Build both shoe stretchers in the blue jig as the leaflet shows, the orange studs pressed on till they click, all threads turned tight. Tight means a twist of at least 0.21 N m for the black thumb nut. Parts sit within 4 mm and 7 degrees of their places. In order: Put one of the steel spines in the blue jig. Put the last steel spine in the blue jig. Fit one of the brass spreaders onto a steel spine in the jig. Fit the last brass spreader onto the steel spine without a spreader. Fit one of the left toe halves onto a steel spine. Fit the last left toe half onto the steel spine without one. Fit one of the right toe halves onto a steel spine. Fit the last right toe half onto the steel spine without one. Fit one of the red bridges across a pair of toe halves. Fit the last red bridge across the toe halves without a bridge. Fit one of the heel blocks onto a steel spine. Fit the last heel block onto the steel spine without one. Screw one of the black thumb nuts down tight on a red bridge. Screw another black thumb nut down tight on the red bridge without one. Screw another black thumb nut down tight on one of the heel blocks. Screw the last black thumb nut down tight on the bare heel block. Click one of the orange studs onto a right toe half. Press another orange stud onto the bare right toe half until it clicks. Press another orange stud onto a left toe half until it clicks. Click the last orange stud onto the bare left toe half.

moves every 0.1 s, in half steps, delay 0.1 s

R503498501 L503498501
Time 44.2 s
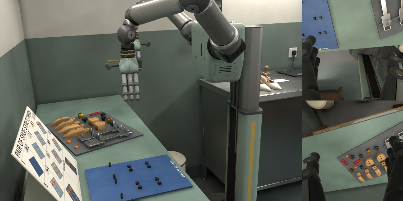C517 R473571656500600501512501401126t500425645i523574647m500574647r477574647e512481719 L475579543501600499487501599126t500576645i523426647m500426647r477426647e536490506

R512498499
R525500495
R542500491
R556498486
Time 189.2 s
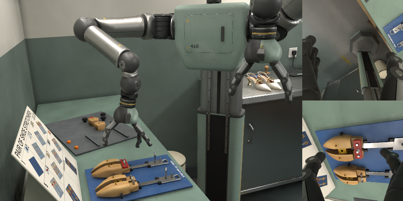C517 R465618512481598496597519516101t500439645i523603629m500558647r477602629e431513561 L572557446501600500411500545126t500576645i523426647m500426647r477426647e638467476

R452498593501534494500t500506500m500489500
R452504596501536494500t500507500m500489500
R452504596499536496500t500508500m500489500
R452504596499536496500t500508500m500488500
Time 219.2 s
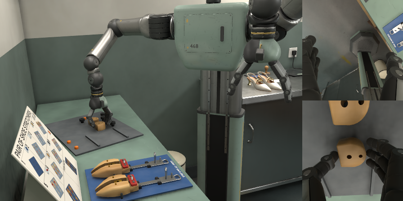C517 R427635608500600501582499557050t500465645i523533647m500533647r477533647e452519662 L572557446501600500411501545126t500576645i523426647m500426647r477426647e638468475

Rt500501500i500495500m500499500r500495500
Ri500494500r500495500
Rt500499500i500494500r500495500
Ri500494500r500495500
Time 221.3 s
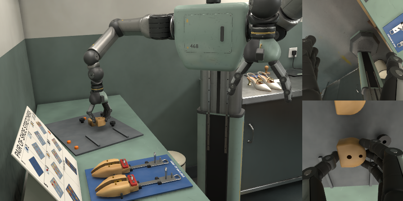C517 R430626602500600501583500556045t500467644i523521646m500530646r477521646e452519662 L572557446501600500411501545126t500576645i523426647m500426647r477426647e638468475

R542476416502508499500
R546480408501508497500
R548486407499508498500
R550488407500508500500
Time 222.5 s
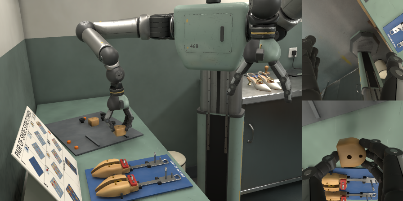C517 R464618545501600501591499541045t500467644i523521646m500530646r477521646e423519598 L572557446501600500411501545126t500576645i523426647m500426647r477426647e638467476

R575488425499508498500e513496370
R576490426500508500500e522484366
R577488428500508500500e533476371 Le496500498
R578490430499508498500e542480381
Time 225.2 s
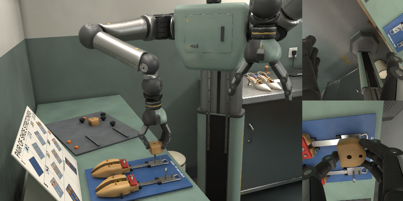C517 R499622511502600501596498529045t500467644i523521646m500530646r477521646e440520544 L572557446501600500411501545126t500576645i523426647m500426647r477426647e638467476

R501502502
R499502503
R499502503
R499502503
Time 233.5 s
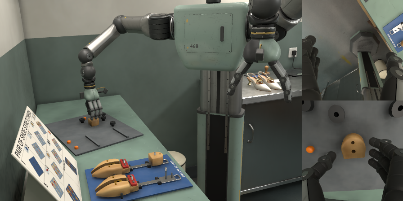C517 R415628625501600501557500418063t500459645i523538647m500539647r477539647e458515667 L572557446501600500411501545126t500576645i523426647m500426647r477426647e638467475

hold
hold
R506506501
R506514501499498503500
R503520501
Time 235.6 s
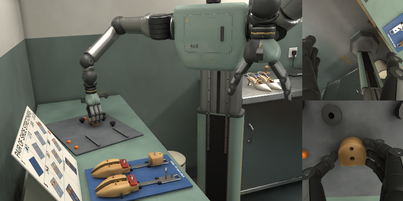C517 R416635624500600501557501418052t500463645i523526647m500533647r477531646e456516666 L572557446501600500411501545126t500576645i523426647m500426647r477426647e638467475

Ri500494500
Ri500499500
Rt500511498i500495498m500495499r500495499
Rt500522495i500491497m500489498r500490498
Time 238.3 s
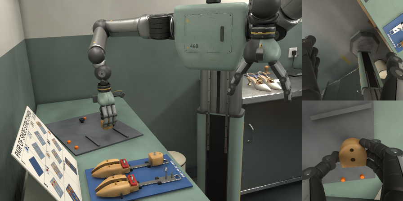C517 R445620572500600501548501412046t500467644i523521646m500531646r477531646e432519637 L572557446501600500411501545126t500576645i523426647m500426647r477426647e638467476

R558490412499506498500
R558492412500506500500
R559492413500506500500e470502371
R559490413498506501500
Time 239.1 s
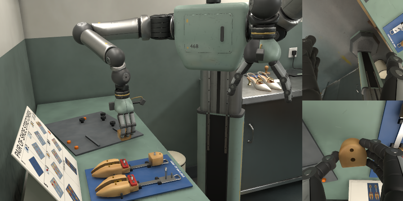C517 R472617530499600500539501408046t500467644i523521646m500531646r477531646e424519582 L572557446501600500411501545126t500576645i523426647m500426647r477426647e638467476

R563490415499506498500e532476376
R562492417500506500500e540482388
R563492415497506499500
R564492417497506499500
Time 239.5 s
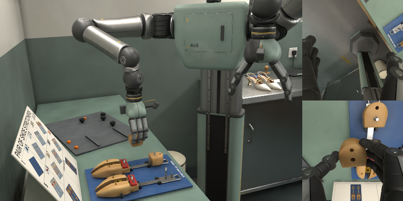C517 R483616514499600500535500406046t500467644i523521646m500531646r477531646e433515557 L572557446501600500411501545126t500576645i523426647m500426647r477426647e638467476

R564490417500506500500e561488405
R564490417500506500500e569472407
R563492418498506501500e570484418
R562498421497506499500e566500430
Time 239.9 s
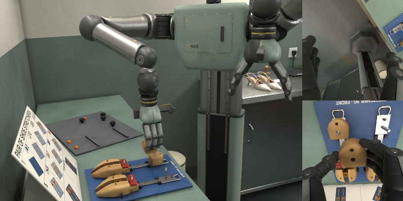C517 R497615495499600500531501405046t500467644i523521646m500531646r477531646e447512537 L572557446501600500411501545126t500576645i523426647m500426647r477426647e638467476

R556508430499504498500e567514439
R545516442499504498500
R530524462
R517524479498502501500
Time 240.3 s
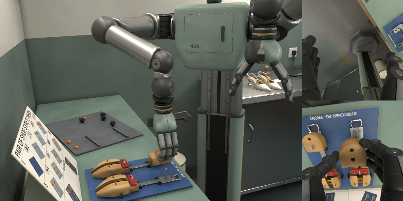C517 R508618482500600500528500404046t500467644i523521646m500531646r477531646e458515527 L572557445501600500411501545126t500576645i523426647m500426647r477426647e638467476

R505522494
hold
hold
hold
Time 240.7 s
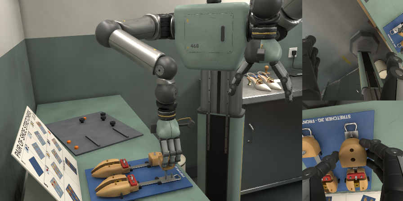C517 R508621481499600500527500404046t500467644i523521646m500531646r477531646e460517525 L572557446501600500411501545126t500576645i523426647m500426647r477426647e638467476

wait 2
R498498504
hold
R498498504
hold
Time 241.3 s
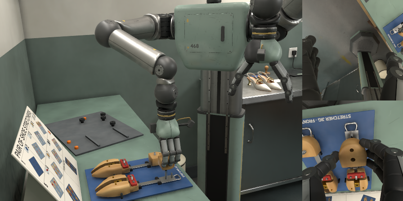C517 R508621481499600500527500404046t500467644i523521646m500531646r477531646e460517526 L572557446501600500411501545126t500576645i523426647m500426647r477426647e638467476

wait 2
R501502504t500526492i500488497
R501504504
R501504504
R499502503
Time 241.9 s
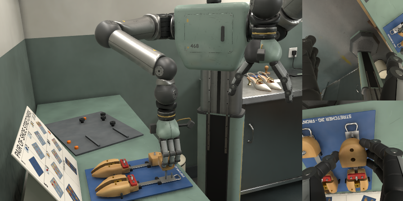C517 R508622481499600500527500404046t500467645i523521647m500531646r477531646e460518526 L572557446501600500411501545126t500576645i523426647m500426647r477426647e638467476

R499502503
R499502503
R499502503
R499502503
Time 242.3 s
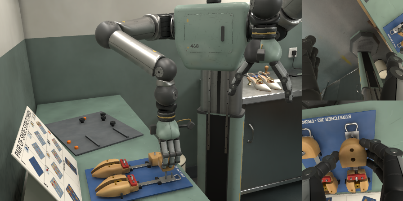C517 R508623481499600500527500404046t500467645i523521647m500531646r477531646e460518525 L572557446501600500411501545126t500576645i523426647m500426647r477426647e638467476

R499506503
R499508503
R499506503
R499504503
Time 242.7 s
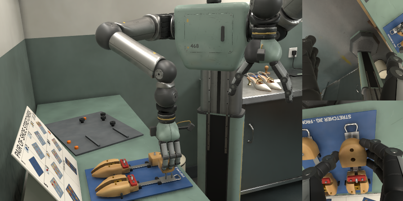C517 R508624481499600500527500404046t500467645i523521647m500531646r477531646e460519525 L572557446501600500411501545126t500576645i523426647m500426647r477426647e638467476

R499504506
hold
R499500503
R499502503
R499504503
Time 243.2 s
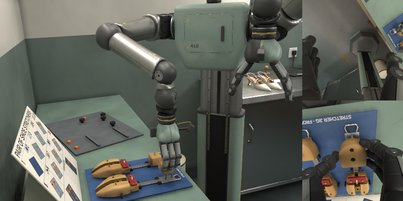C517 R508625481499600500527500404046t500467645i523521647m500531646r477531646e460520525 L572557446501600500411501545126t500576645i523426647m500426647r477426647e638467476

hold
R499510503
R499514503
R497512502
R498506501
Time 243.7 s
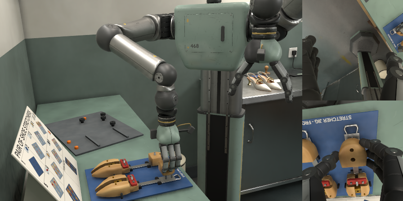C517 R508628481499600500527500404046t500467645i523521647m500531646r477531646e461521525 L572557446501600500411501545126t500576645i523426647m500426647r477426647e638467476

R499504503
R499504503
hold
R499502503
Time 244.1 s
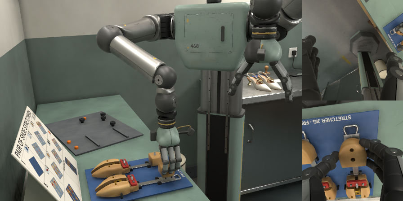C517 R508629481499600500527500404046t500467645i523521647m500531646r477531646e461522525 L572557446501600500411501545126t500576645i523426647m500426647r477426647e638467476

R499502503
R499502503
R499504503
R499508503
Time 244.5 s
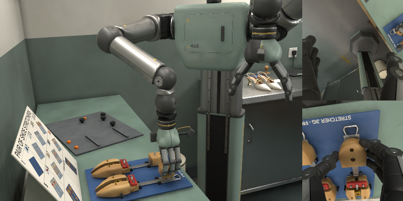C517 R508630481499600500527500404046t500467645i523521647m500531646r477531646e461523525 L572557446501600500411501545126t500576645i523426647m500426647r477426647e638467476

R499510503
R499510503
R498508504
R498508504
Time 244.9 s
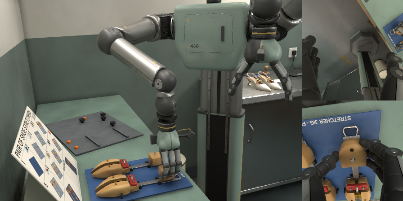C517 R508632481499600500527500404046t500467645i523521647m500531646r477531646e462525525 L572557446501600500411501545126t500576645i523426647m500426647r477426647e638467476

R498506504
R499504503
hold
hold
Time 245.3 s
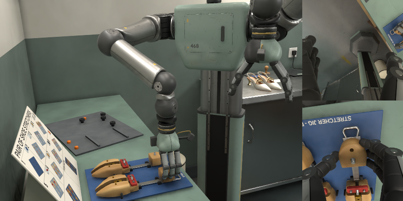C517 R508634481499600500527500404046t500467645i523521647m500531646r477531646e462525525 L572557446501600500411501545126t500576645i523426647m500426647r477426647e638467476

hold
Rt500513497i500494498m500491498r500491498
R499500503t500499500i500499500m500499500r500499500
Ri500501500m500501500r500501500
R499498503
R498496504t500501500i500502500m500501500r500501500
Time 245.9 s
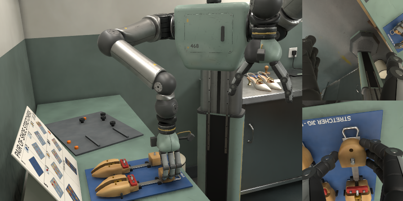C517 R508634481499600500527500404050t500465645i523522647m500532646r477532647e462525525 L572557446501600500411501545126t500576645i523426647m500426647r477426647e638467476

R499494503t500499500m500501500r500501500
R499484503t500496500i500505500m500505500r500505500e502486496
R499474503t500493500i500511500m500507500r500507500
R499470503i500512500m500505500r500505500
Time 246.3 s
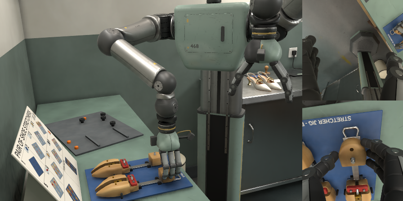C517 R508632481499600500527500404054t500463645i523525647m500535646r477535647e461523525 L572557446501600500411501545126t500576645i523426647m500426647r477426647e638468476

R499472503t500497500i500511500m500502500r500502500
R499482503t500501500m500499500
hold
hold
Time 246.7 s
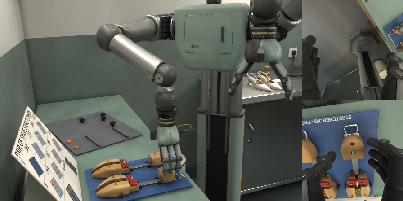C517 R508627481499600500527500404061t500459645i523536647m500538646r477538647e461521525 L572557446501600500411501545126t500576645i523426647m500426647r477426647e638468476

hold
Rt500499501i500504500m500501501r500503501
Rt500490503i500515501m500510502r500514501
Rt500479503i500544495m500523502r500541496
Rt500469501i500552489m500531500r500553488
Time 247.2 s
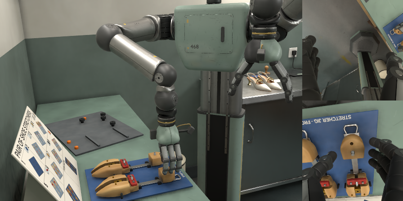C517 R508627481499600500527500404068t500456646i523545648m500542648r477545648e461521525 L572557446501600500411501545126t500576645i523426647m500426647r477426647e638468476

Rt500472498i500543487m500528498r500545486
Ri500525488r500528486
Rt500490497i500513492m500507498r500515490
Ri500509493r500508493
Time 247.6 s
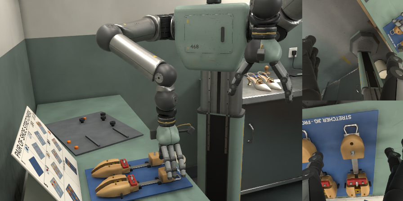C517 R508627481499600500527500404126t500427646i523596634m500573647r477598633e461521525 L572557446501600500411501545126t500576645i523426647m500426647r477426647e638468476

Ri500506495
R499490503r500502498
R499476503i500504497
R495466506t500503500i500503497m500496500
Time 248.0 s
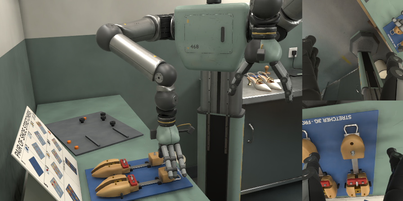C517 R508626481499600500527500404126t500425645i523600632m500574646r477602629e460519525 L572557446501600500411501545126t500576645i523426647m500426647r477426647e638468476

R489466515500494500500t500507500i500502498m500493500
R472470529500486500500t500510500m500490500
R451476546500476500500t500511500m500490500
R433486561499466498500t500510500m500489500e436472556
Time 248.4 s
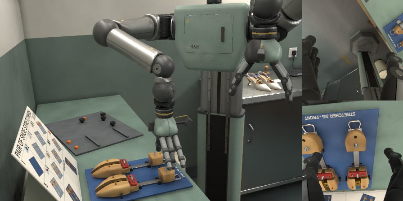C517 R504619485499600500534500406115t500432645i523602629m500565647r477603629e453515531 L573557446501600500411500545126t500576645i523426647m500426647r477426647e638468476

R423494572499460498500t500508500m500489500
R421500576499458498500t500506500m500489500
R421504579500456500500t500506499m500488500
R421504583500454500500t500506499m500488500
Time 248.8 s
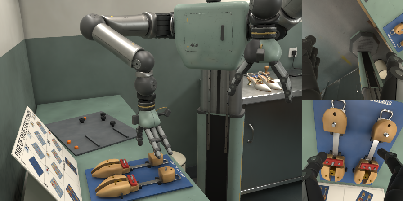C517 R488618500500600498561499421093t500441646i523602629m500552647r477603629e438511548 L572557446501600500411501545126t500576645i523426647m500426647r477426647e638467475

R424504584499454498500t500507499m500488500
R429504585499456498500t500508500m500489500e455490597
R432506588500454500500t500509500m500488500e459506606
R436504590500454500500t500509500m500488500e462518618
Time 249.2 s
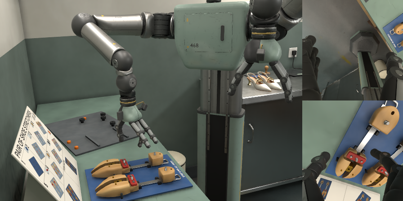C517 R471619518502600498584497446073t500448645i523602629m500539647r477603629e427511571 L572557446501600500411501545126t500576645i523426647m500426647r477426647e638468476

R439504595500454500500t500509500m500489500e471522624
R445506596500454500500t500509500m500495500e483524623
R450506600500452500500t500509500m500496500
R454504599500452500500t500510500
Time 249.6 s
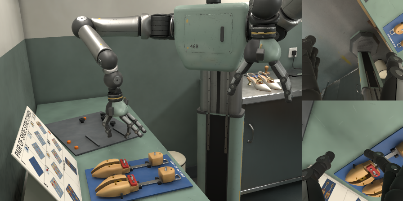C517 R458621539503600499597496478053t500458645i523602629m500529647r477603629e423516600 L572557446501600500411501545126t500576645i523426647m500426647r477426647e638468476

R459504603502452499500t500511500
R466506606502454499500t500502500m500495499
R470506605500454500500t500510498i500496503m500483495r500496503e536516620
R476504606500454500500t500502500i500501500m500501500r500500501e542512614
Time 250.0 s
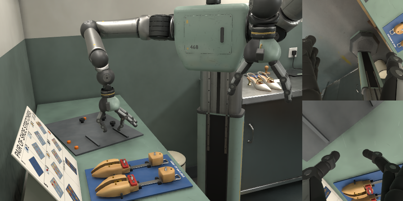C517 R450622561505600500599495513041t500466645i523602629m500525646r477603629e429520628 L572557446501600500411501545126t500576645i523426647m500426647r477426647e638468476

R479504611502454499500t500505500m500504501
R482506612503454501500
R485504609501454502500i500501499
R488504610501456502500
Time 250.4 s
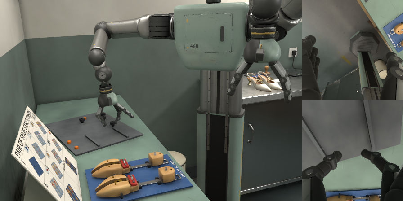C517 R445623585505600502589494546037t500471645i523602629m500526647r477602629e443521652 L572557446501600500411501545126t500576645i523426647m500426647r477426647e638467476

R491506611500456500500
R492510602502458499500
R494516591503462501500
R496520568501472502500
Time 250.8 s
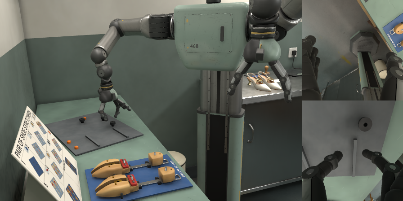C517 R443625608505600505570493571037t500471645i523602629m500526647r477602629e458517667 L572557446501600500411501545126t500576645i523426647m500426647r477426647e638467475

R499522544500482500500
R501518523500490500500
hold
hold
